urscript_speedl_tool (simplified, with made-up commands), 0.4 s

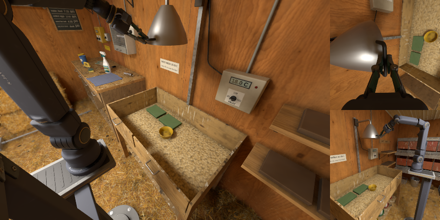R -98 58 633, 70 57 44, -43 82 -38, 9. Camera 814, 0 59 81, 100 0 0

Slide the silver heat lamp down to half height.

speedl(in_tool([-0.007, 0.083, 0.058, 0.00, 0.00, 0.00]), a=5)
rq_move(255)
